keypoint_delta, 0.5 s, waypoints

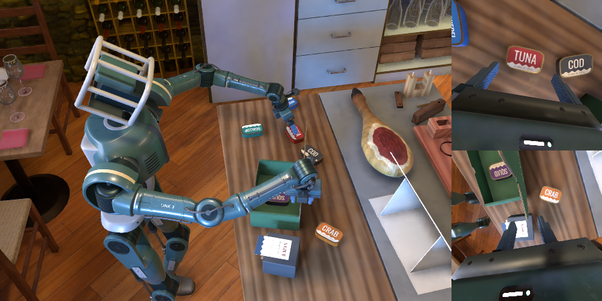R 168 1260 973, 3 97 25, 99 1 -14, 44. L 188 1444 1539, 33 94 10, 31 0 -95, 110. Base. Camera 2381, -5 72 69, 100 7 0

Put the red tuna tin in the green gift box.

R500500500 L523563510501501502499499502 B500500500
